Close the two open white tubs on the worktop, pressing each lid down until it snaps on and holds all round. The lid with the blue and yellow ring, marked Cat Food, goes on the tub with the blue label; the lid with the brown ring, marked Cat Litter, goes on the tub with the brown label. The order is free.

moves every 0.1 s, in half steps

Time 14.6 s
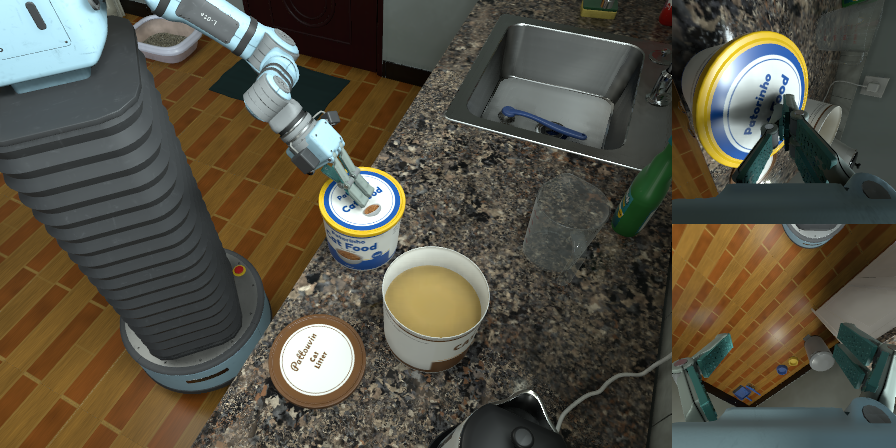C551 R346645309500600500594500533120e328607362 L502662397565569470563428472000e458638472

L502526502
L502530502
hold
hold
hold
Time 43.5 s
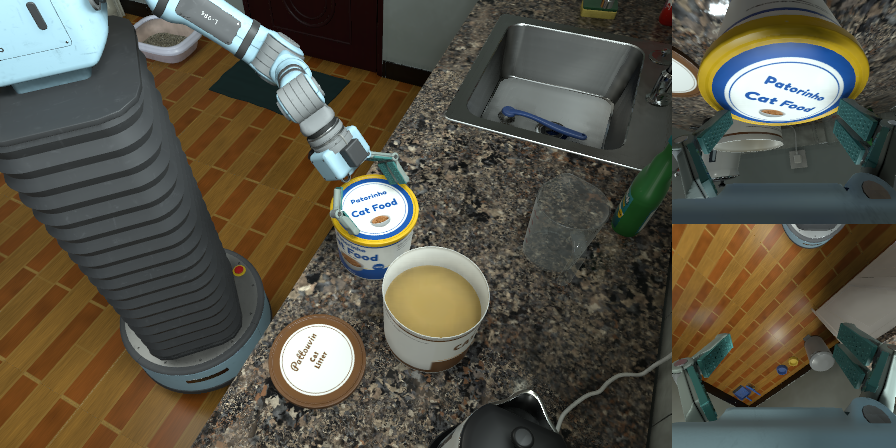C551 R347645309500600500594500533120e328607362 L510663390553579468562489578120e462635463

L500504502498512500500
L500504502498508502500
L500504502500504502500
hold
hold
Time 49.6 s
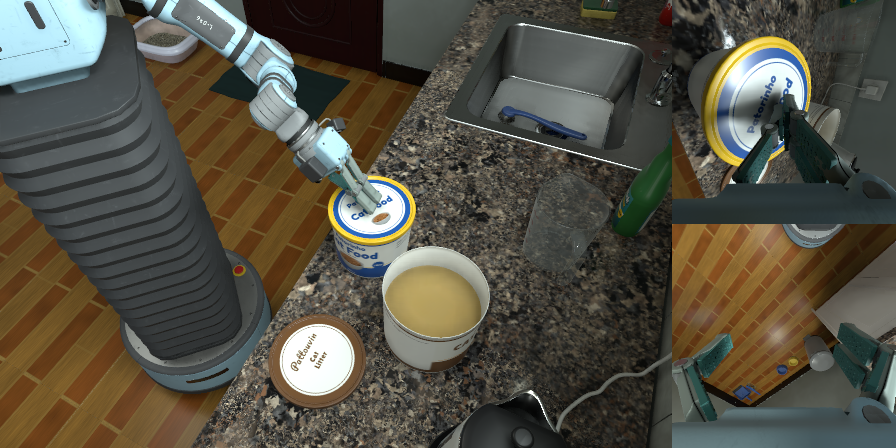C551 R346645309500600500594500533120e328607362 L506663394567569472563427473000e456641466

L502510500
L499494496
L492470471498506502500
L480452440494512499500
L467454411492518497500
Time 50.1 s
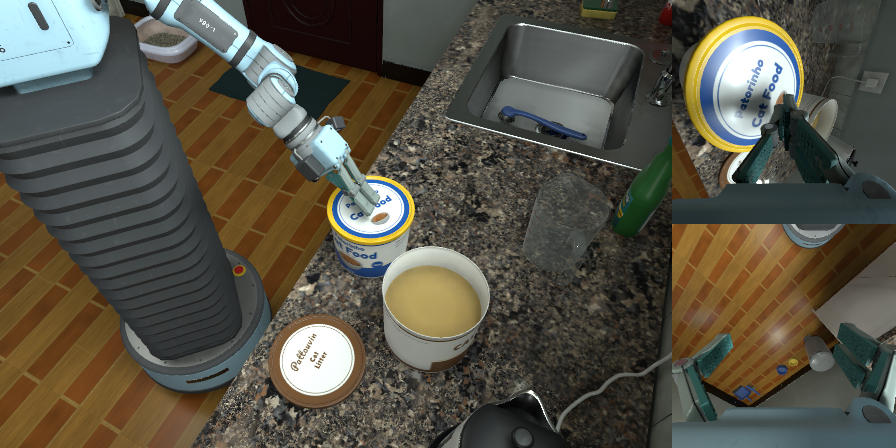C551 R348645309500600500594500533120e328607362 L504658388565569468563428472000e456641460

L458472394492520497500
L456504391494522497500
L458534394496520499500
L459556402498520500500
L458568411502520500500
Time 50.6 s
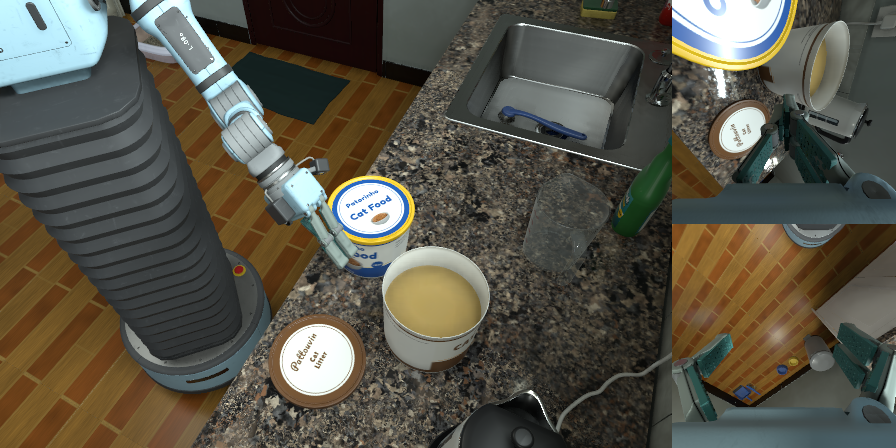C551 R347645308500600500594500533120e328607362 L493661361558568456557427463000e441647438

L457574415504518499500
L457576417504518501500
L458572423504518501500
L461566432502516500500
L470552453500512500500
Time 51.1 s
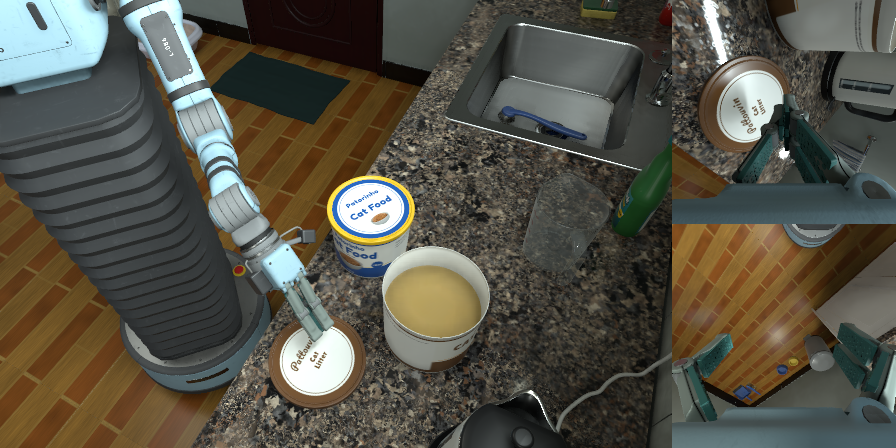C551 R347645308500600500594500533120e328607362 L484679342552571452552429452000e430643423

L483536476500508500500
L493518493
L498506502498502500500
hold
hold
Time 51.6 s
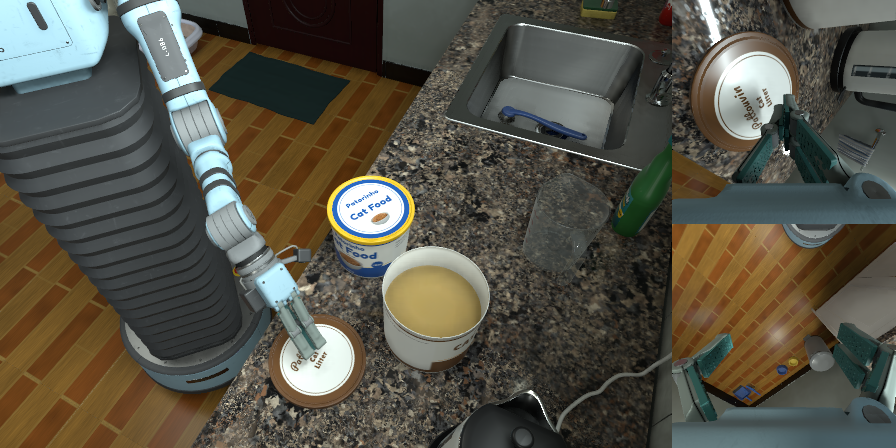C551 R347645309500600500594500533120e328607362 L481685337549571449549429450000e429643421

hold
hold
L500510502
L502524502
L502534504
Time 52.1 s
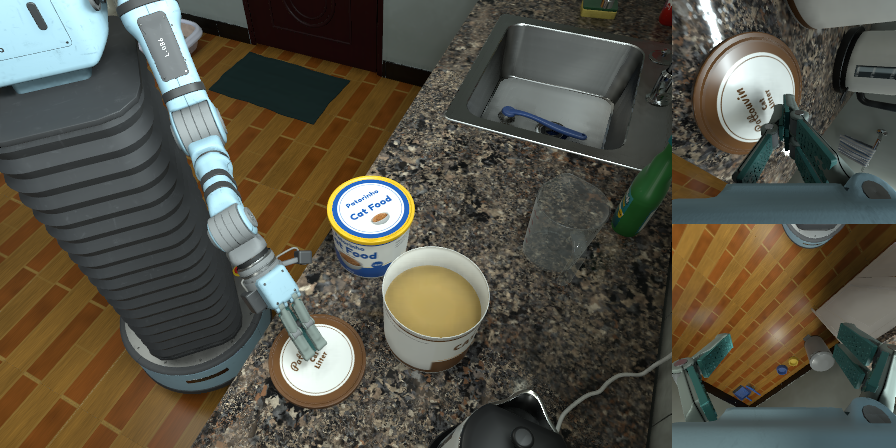C551 R347645308500600500594500533120e328607362 L481687337549571449549429450000e429643421

L502538504502500500500
L499532508
L494518513
L487510526
L481510543
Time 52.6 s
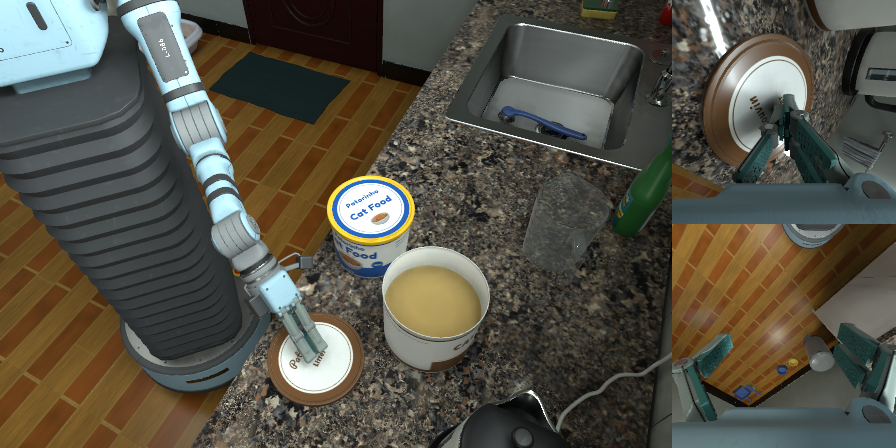C551 R347645308500600500594500533120e328607362 L480693340550570449549429450000e428645423

L475508558
L474508562
L474508562
L475508558
L478508549
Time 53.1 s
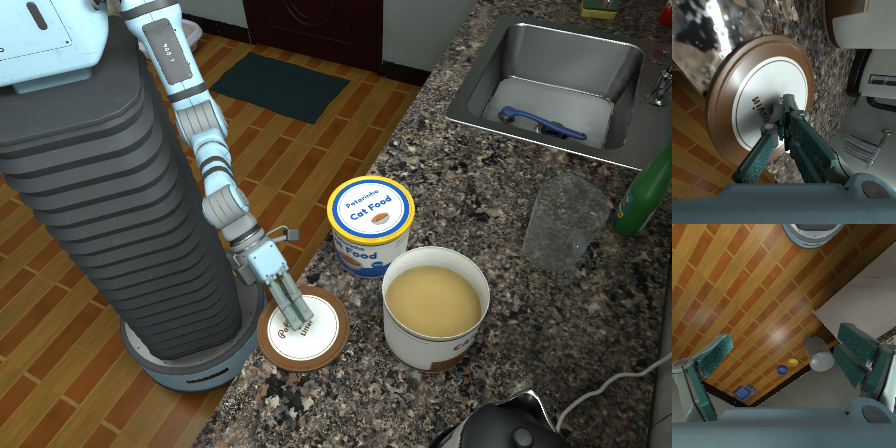C551 R347645309500600500594500533120e328607362 L473693355550570448548428450000e423655440

L484508534
L492508519
L497508508
hold
hold
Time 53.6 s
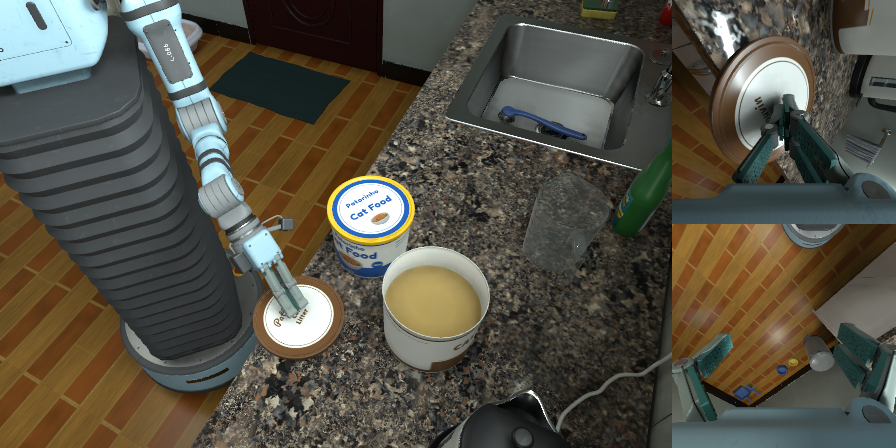C551 R347645309500600500594500533120e328607362 L471693360550570449548429449000e421657445

hold
L500488502500500500500
L499476506498498498500
L494472517484492484500
L486478532470486468510
L477484543463486460509
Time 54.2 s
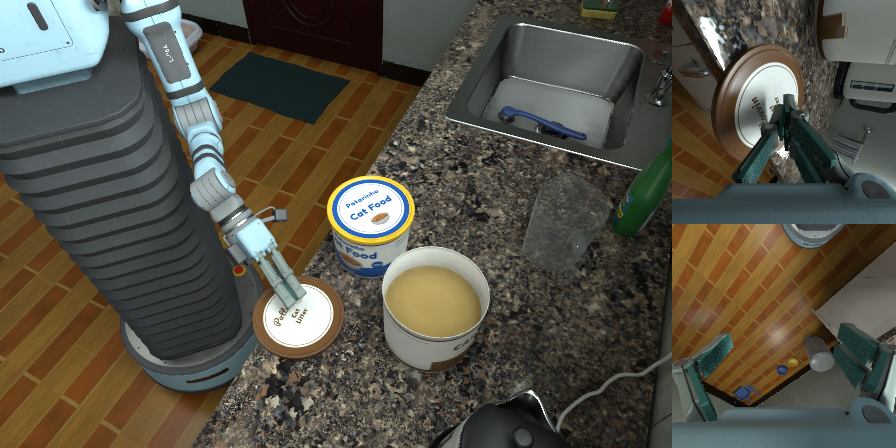C551 R347646308500600500594500533120e328607362 L470689363559559445543419460000e415660451

L474490548465490460515
L474496546467496464500
L475498541472502469509
L475500537477508475500
L476500537479510478507
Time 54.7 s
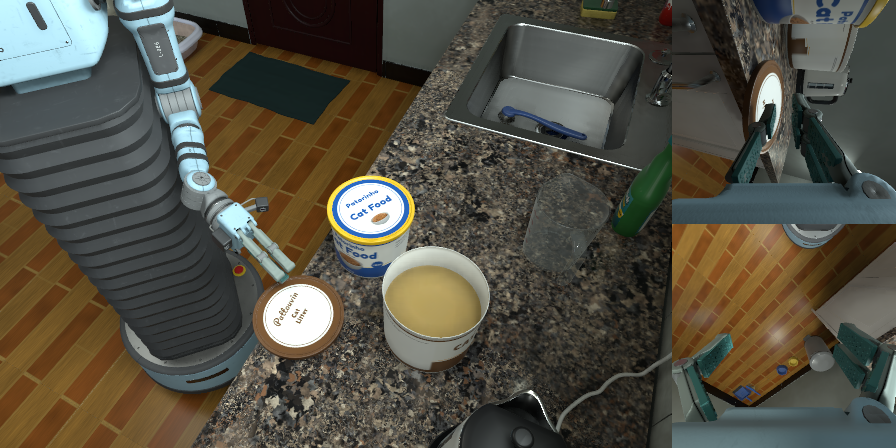C551 R347645309500600500594500533120e328607362 L463687374571523434518403485020e402661468

L478504533484512482500
L479508529486512484507
L485518522488514485500
L490526515489516489506
L493532507491520491500
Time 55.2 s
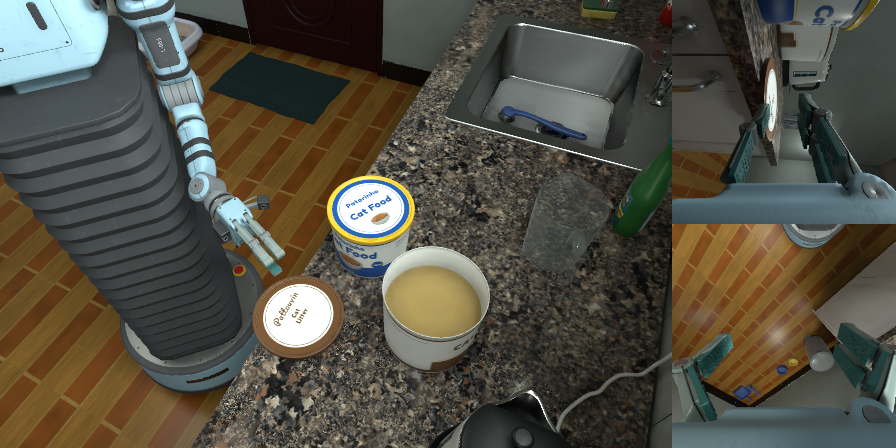C551 R347645309500600500594500533120e328607362 L458691381565506424504400495039e403661475

L498534498491524493496
L504534485494520497500
L513528476496514499491
L518516469
L519506471
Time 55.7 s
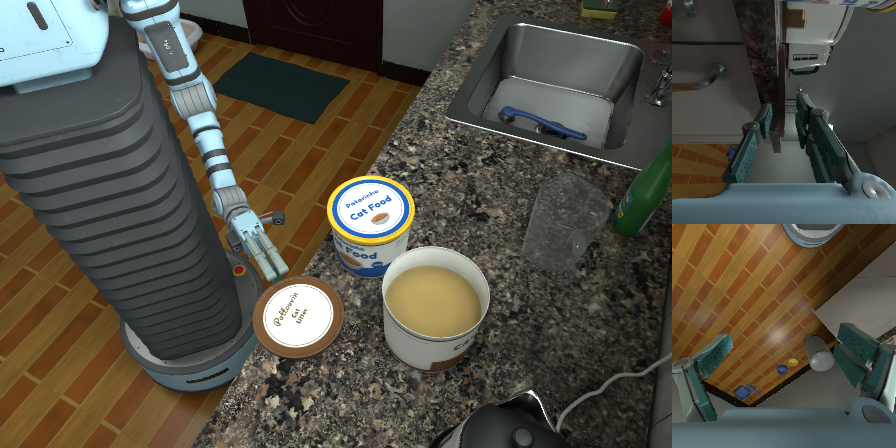C551 R347645309500600500594500533120e328607362 L460698377553499415500400501030e411661469

L510502483
L503500494
hold
hold
L500500502502502500470
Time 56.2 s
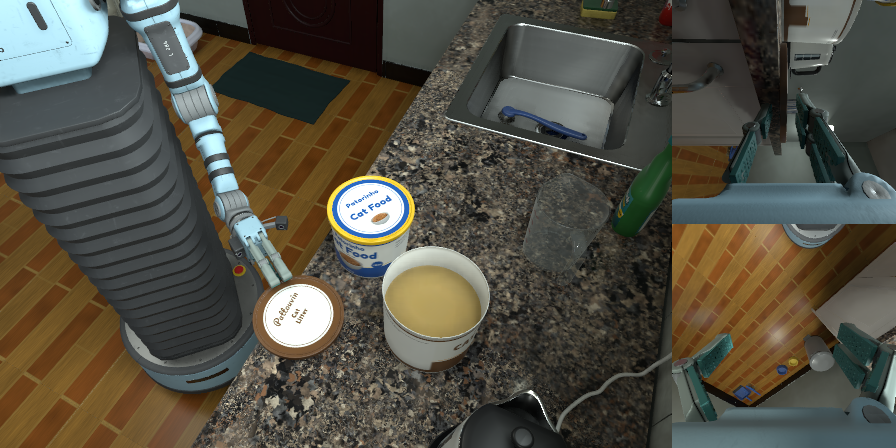C551 R347645309500600500594500533120e328607362 L462699375554500416500400500030e412661466

hold
L500498500500500500500
hold
L500498500
L500486500
